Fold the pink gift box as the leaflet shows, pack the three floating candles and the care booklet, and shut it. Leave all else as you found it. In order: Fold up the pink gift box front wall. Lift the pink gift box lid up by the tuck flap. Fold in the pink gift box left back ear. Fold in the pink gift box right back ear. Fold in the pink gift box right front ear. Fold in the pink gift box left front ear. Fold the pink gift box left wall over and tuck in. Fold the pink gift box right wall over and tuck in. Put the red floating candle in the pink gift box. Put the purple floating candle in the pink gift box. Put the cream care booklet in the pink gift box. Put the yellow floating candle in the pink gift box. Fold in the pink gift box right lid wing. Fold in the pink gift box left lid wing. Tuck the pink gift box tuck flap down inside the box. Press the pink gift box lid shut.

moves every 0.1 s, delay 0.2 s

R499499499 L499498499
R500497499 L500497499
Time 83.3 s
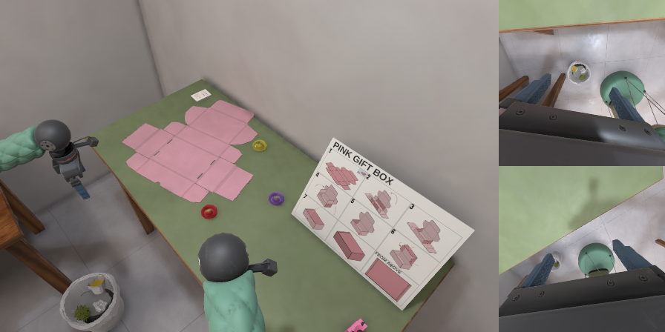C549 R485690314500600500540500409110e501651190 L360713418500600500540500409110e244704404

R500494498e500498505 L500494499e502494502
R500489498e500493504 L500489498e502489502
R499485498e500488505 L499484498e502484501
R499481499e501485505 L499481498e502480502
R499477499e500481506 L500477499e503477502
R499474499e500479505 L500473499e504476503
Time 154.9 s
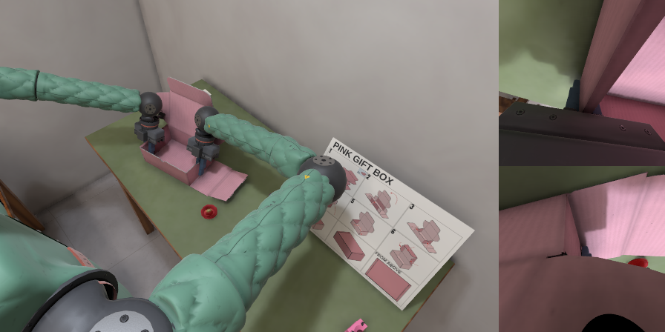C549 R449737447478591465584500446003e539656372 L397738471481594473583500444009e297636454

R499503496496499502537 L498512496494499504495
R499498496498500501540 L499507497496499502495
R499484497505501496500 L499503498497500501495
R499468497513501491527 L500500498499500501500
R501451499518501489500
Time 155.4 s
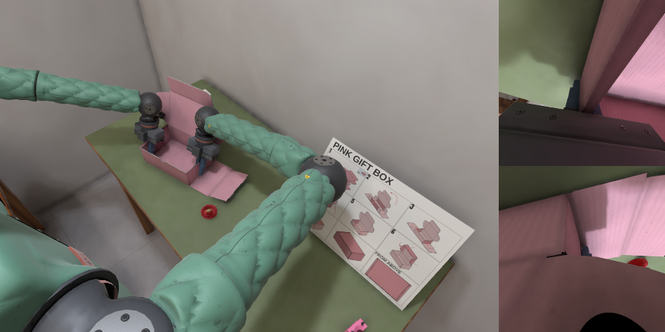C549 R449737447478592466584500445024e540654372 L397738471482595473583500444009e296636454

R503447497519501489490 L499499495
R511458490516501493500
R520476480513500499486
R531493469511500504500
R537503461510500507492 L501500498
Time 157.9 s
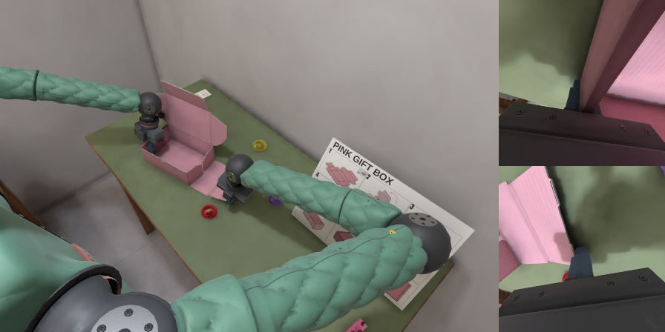C549 R478739416480597513580524446000e577649326 L397738471481595474583501444009e295636454

R492488504505499508500
R489487505506499510500
R484485508506500510500
R482484510506500509500
R480486512506500508500
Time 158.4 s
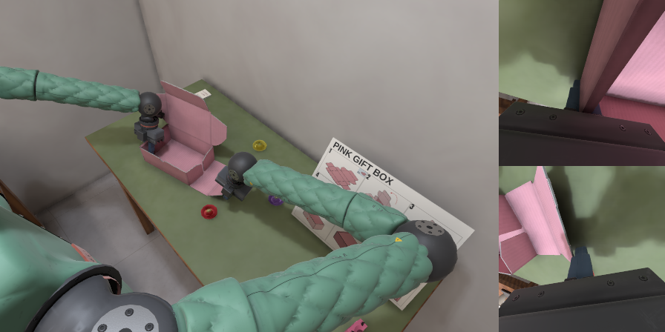C549 R474733419468592521577539449000e579651321 L397738471481595474583501444009e295636454

R481493511505500506500
R485505508
R489514506501500502500
R494521503e492512509
R497519501
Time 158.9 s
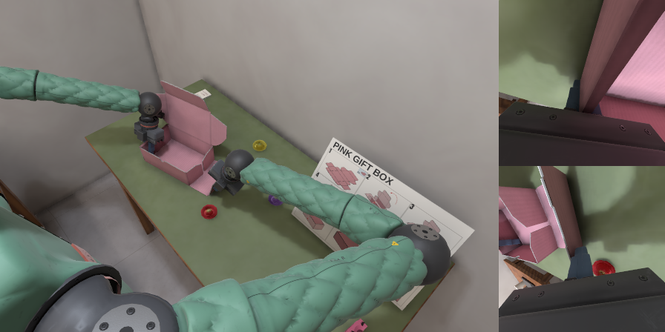C549 R465730424459587528572549452000e576656324 L397738471481595474583501444009e295636454

R496506501501500501500
R495493502501500502500
R493484503503500504500
R492481504504500506510
R491482504505500507507
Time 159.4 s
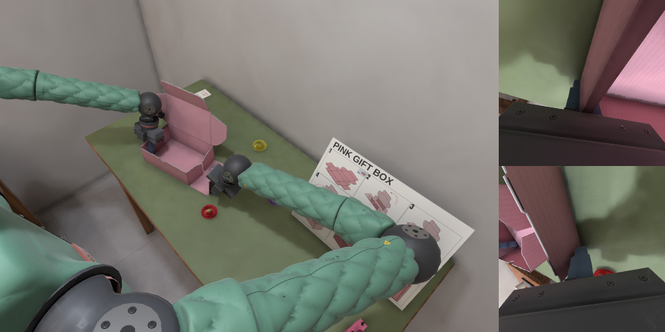C549 R463734426457586528571551452000e575657324 L397738471481595474583501444009e295636454

R490483505505500508517
R490486505505500507500
R490488505504500505530
R486489507503500504500
R480488511502499503508
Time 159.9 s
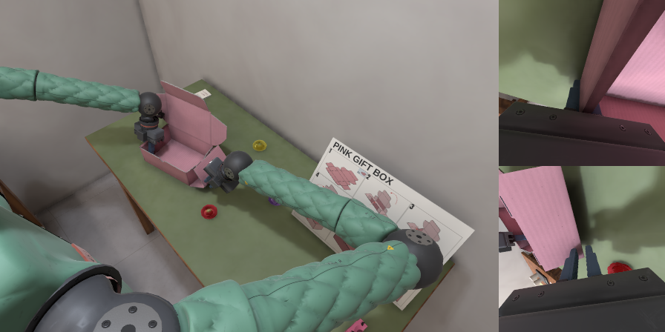C549 R459726429448578535565563456027e576659322 L397738471481595474583501444009e295636454

R475486514500499501500
R473486516498500498500e483495536
R474489515495500493500e479488544
R477492514493500488508e475482550
R480498512491500485500
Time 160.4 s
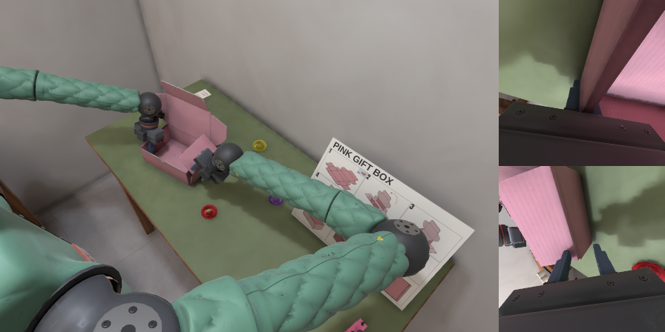C549 R448720436447577535564564457043e569658336 L397738471482595474583501444009e295636454

R483504509490500484504
R488507506491500485500
R493508503492500488500
R499512500490499492500
R501514498487498495495
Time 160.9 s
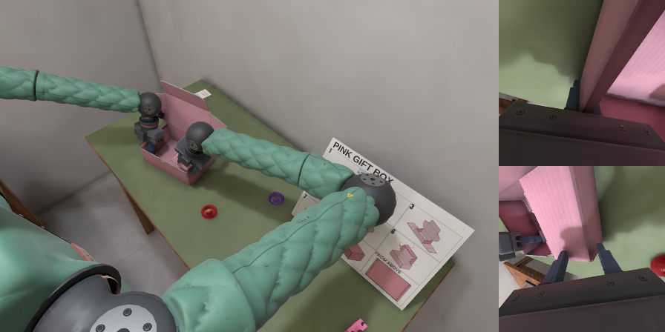C549 R440721441468592521577539449055e557649357 L397738471482595474583501444009e295636454

R503517498484498495500
R503519497481498494494
R502519497479498494500
R501519498480497496500
R500518498483498498500
